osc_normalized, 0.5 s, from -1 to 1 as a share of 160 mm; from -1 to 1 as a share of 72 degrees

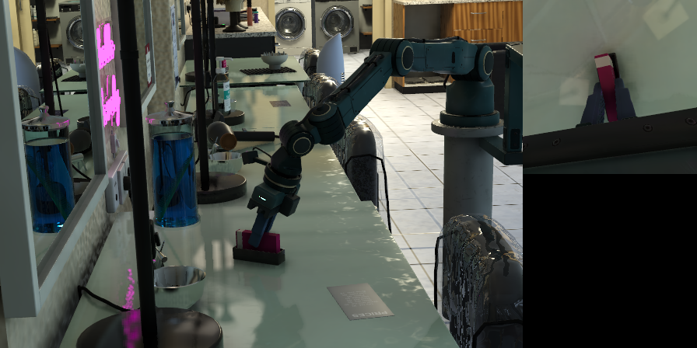R 521 421 791, 35 -20 -92, -50 -87 0, 15. Camera 555 2019 1309, -3 -97 -24, -100 4 -4

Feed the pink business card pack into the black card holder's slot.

[0.000, 0.000, 0.000, 0.000, 0.000, 0.000, 0.14]
